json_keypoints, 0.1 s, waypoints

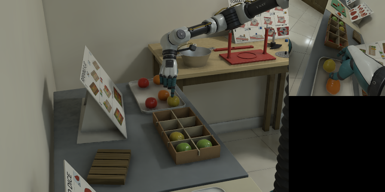R 400 -518 79, 0 1 -100, 76 65 1, 46, tips 15 5 124, 15 89 125, 6 43 74, -10 40 66, -21 39 59. Base. Camera 1482 531 749, -60 -69 -42, -74 67 -5
{"arm": {"points": [399.5, -519.3, 199.2, 375.0, -539.8, 78.9, 424.6, -496.9, 79.4], "thumb": [14.8, 5.4, 124.5], "index": [14.7, 88.6, 125.3], "middle": [6.3, 43.5, 73.8], "ring": [-9.9, 40.2, 66.3], "little": [-21.0, 39.5, 59.1]}, "base": [0.0, 0.0, 0.000]}

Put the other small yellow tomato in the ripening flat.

{"arm": {"points": [399.7, -518.8, 196.2, 377.0, -537.7, 75.9, 423.0, -498.0, 76.4], "thumb": [14.8, 8.9, 124.5], "index": [14.7, 84.1, 125.3], "middle": [6.3, 43.3, 73.9], "ring": [-9.9, 40.3, 66.5], "little": [-20.7, 39.5, 59.1]}, "base": [0.1, -0.2, 0.000]}
